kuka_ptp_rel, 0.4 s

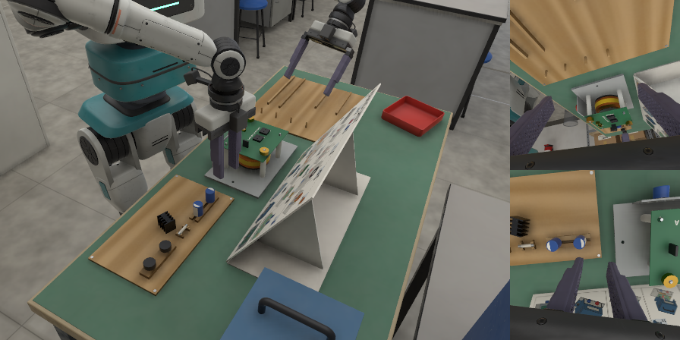R joints 117 20 -127 93 -63 64 57, 479 -103 101, 0 1 -100, -3 100 1, 36. L joints 86 86 -92 104 128 -73 102, 389 306 127, 2 -64 -77, 100 3 0, 128. Torso joints 388. Base. Camera 973 -582 686, -49 58 -65, 73 68 5

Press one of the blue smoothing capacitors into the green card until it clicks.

R: PTP_REL {A1 -4.31, A2 12.03, A3 0.82, A4 4.47, A5 -9.10, A6 1.26, A7 -7.48}
L: PTP_REL {A1 -0.05, A2 -0.05, A3 -0.04, A4 -0.08, A5 0.01, A6 0.04, A7 -0.07}
